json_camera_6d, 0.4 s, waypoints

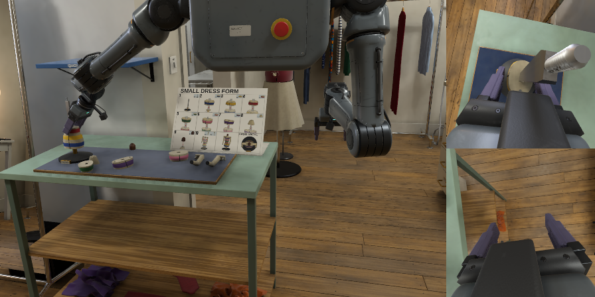R 404 -47 1461, 13 68 72, 98 2 -19, 94. L -630 -82 1625, -55 74 39, 27 -28 92, 62. Base. Camera 1327, -4 -95 -30
{"right": {"position": [0.404, -0.047, 1.461], "rotation": [0.142, -0.734, 0.664, 0.982, 0.019, -0.188], "gripper": 0.094}, "left": {"position": [-0.630, -0.082, 1.625], "rotation": [-0.787, -0.615, 0.040, 0.269, -0.285, 0.920], "gripper": 0.062}, "base": [0.000, 0.000, 0.000]}

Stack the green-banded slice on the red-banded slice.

{"right": {"position": [0.404, -0.047, 1.461], "rotation": [0.142, -0.734, 0.664, 0.982, 0.020, -0.188], "gripper": 0.094}, "left": {"position": [-0.597, -0.114, 1.591], "rotation": [-0.763, -0.636, 0.116, 0.367, -0.278, 0.888], "gripper": 0.062}, "base": [0.000, 0.000, 0.000]}
